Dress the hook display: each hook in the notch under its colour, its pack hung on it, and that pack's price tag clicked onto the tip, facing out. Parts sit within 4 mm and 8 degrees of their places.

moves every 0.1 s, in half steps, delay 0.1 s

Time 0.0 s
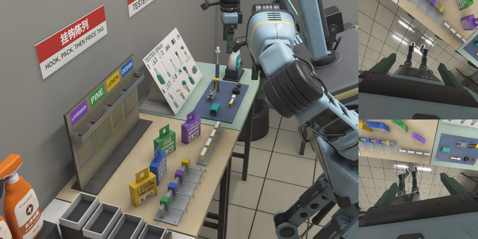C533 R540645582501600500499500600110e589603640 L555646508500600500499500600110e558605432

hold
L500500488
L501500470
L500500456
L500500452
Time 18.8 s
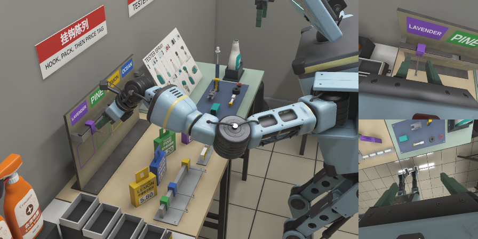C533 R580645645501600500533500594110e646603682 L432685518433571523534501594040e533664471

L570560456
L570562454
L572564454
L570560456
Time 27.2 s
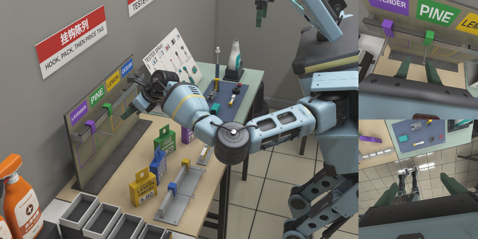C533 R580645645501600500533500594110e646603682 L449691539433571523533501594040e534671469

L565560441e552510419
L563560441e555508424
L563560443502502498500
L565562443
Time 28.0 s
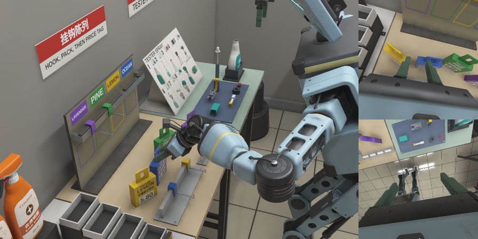C533 R580645645501600500533500594110e646603682 L478717513433571524534500594040e559673437

L563560443
L554550452
L540536464
L525522479
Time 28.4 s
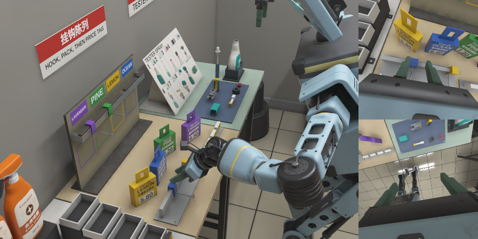C533 R581645645501600500533500594110e646603682 L493731500434571524535500594040e573666428

hold
hold
L498500500
hold
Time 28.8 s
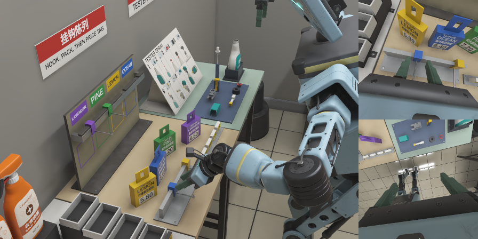C533 R580645645501600500533500594110e646603682 L495732498434571524535500594040e574665427

hold
L492510503
L481520506
L479524508
L481520508498498500500
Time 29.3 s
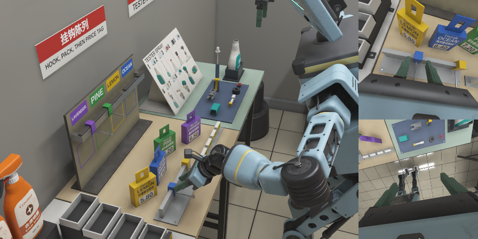C533 R580645645501600500533500594110e646603682 L492735499434571524535500594040e571668429

L489512505
L496504502
hold
hold
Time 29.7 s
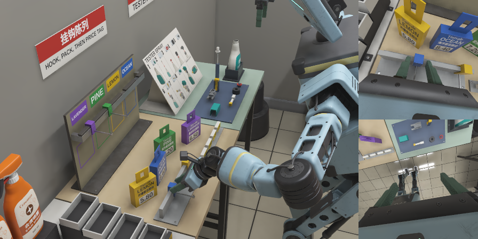C533 R580645645501600500533500594110e646603682 L490738500434571523534501594040e570670430

L500500500500500500460
hold
hold
hold
L500496500
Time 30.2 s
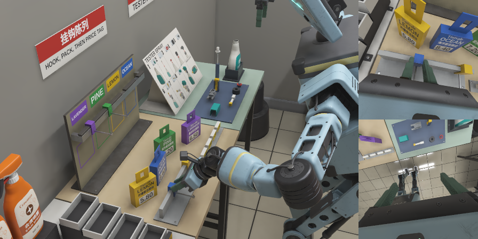C533 R580645645501600500533500594110e646603682 L490738500434571523534501594023e570670430

L500480500
L500460500
L499438506
L496422516
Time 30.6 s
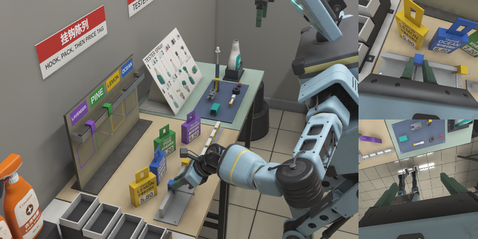C533 R580645645501600500533500594110e646603682 L490732500434571523534501594023e571668429

L491424545
L485436575e450518531
L481446592e432530549
L477448598e424534562
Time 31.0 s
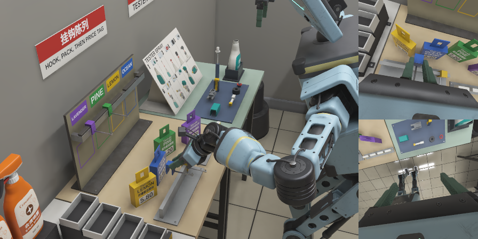C533 R581645645501600500533500594110e646603682 L488718509434571523534501594023e566669432

L479452598e423532572
L479452598e424522580
L479452598
L481452598
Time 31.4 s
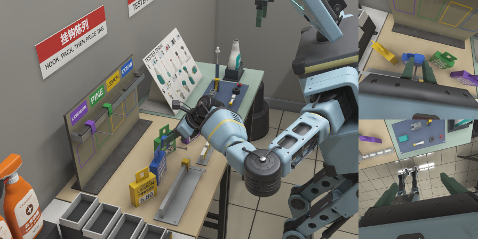C533 R580645645501600500533500594110e646603682 L483707531434571523534501594023e549675448

L481450598
L479452598500500502500
L479452598
L481452598e461476598
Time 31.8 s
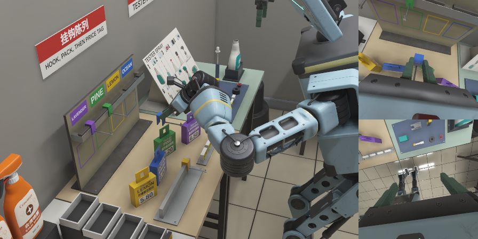C533 R580645645501600500533500594110e646603682 L478695556434571523534501594023e533675474

L481452598e467470599
L481452598e474470600
L481454598e482470601
L479450598e490464602
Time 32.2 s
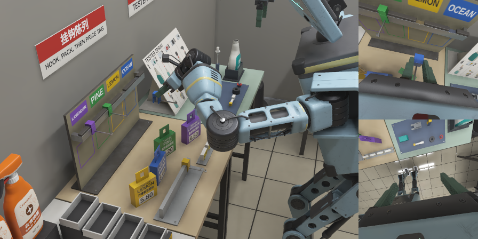C533 R580645645501600500533500594110e646603682 L474686575434571523534501594023e528670491

L471458595e498464602
L461464592
L447480578
L434494565
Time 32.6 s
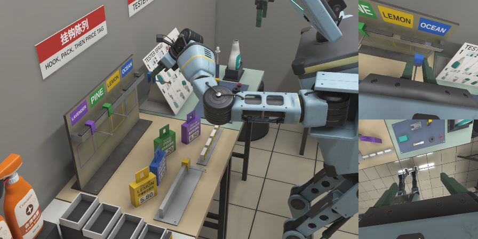C533 R580645645501600500533500594110e646603682 L468676596433571523533501594023e527662515

L436502547
L446506530
L460508516
L477506505
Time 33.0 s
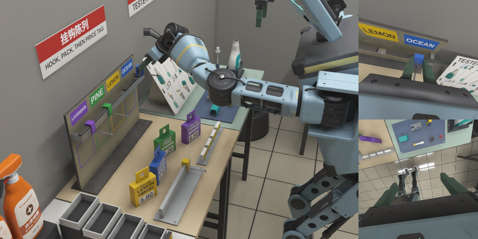C533 R580645645501600500533500594110e646603682 L455676607433571523533501594023e532657532

L490504499
hold
hold
hold
